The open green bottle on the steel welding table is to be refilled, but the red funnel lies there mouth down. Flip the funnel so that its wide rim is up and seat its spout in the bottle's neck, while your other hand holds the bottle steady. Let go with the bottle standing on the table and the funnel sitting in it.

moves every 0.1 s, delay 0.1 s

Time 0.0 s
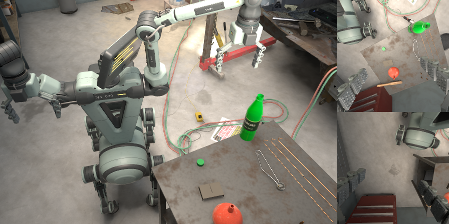C546 R395656390500600500598500518116e331624439 L557634428500600500598500518116e484609452

hold
R500501500500501499500 L501503501499500500500
R499503500500503498500 L503506503498500500500e497501499
R498507499499507496500 L506512508495500499500e494501497
R497511498499511493500 L511520512492501499500e492502495
R496514499499513491500 L515528518488501499500e494503494
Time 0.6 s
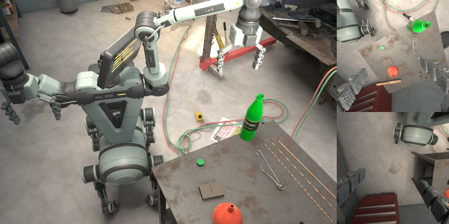C546 R394658390505600499599495510116e329625440 L559638431501600494598501518116e482609451

R497515499499514490500 L519534522485501498500e498503493
R497515498499515489500 L521538527484501497500e504502494
R497515497499515488500 L522539529484501497500e513501495
R497516497500514488500 L521538530483502497500e523500497
R497516497501513488500 L522537531483502497500e532500499
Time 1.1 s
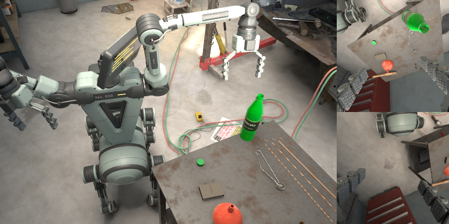C546 R392667389525597493595475483116e317635444 L570658444503593465599502515116e484610448

R497516496501513487500 L522537532484501498500e541501503
R498517496501513487500 L522537532484501498500e549503507
R498517495501512486500 L522537531483501497500e555506511
R499518494501511486500 L522538530483501497500e560511516
R500520493501510485500 L521539528484501497500e560515524
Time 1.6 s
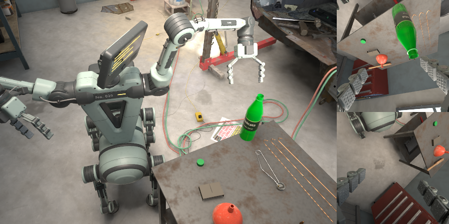C546 R391676386547587486578452461116e304654446 L583679462506576435599502512116e508611452

R502521491501509484500 L521541524484501497500e559519530
R504523490501507484500 L520542516483501498500e557525528
R507525489501505484500 L518542507484501498500e550528528
R513526487501503483500 L514538500486501498500e540527521
R518528486500501483500 L510531495488501498500e533526512
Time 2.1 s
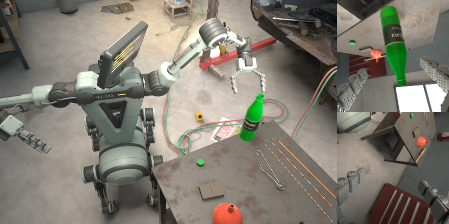C546 R394689381569569480553432450116e297691438 L593702471506552415600501508116e540623467

R525529484499499483500 L507523493492500498500e521519508
R531528483499497484500 L504514494495500499500e510510506
R536526484500495485500 L501506496
R542524483500495487500e513523485
R545522483501495489500e520527475
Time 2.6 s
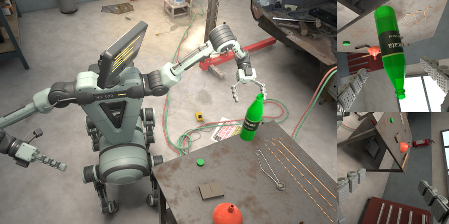C546 R411704372588544484532418452116e303720433 L596711468507541409600500507116e551632473

R547520485503495490500e528532470 L500500500500500500500
R548518487505496491500
R549517488506497493500
R549517489507497495500
R550516490509497496500
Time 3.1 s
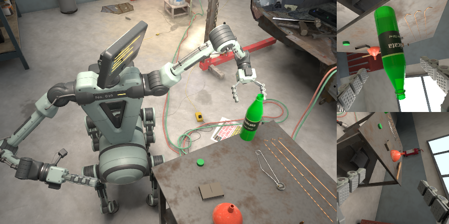C546 R438715365596529495523418448116e320737417 L596711468507541409600500507116e551631473

R550515492510498497500
R550515493511499499500
R550515493513499500500
R549515493514500501500
R550516494514501502500
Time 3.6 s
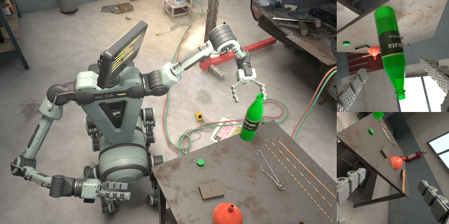C546 R466723361597525506522430432116e343746402 L596711468507541409600500507116e551631473

R550516495514502503500
R550515494515503504500
R550515494516505505500
R550515494516506506500
R550514493516507507500
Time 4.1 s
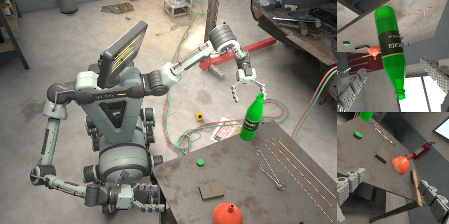C546 R495731359595529510523454414116e367747393 L596711468507541409600500507116e551631472

R549513491516508507500
R548511490516509506500
R547509489515511506500
R546507489513512506500
R544504488512513505500
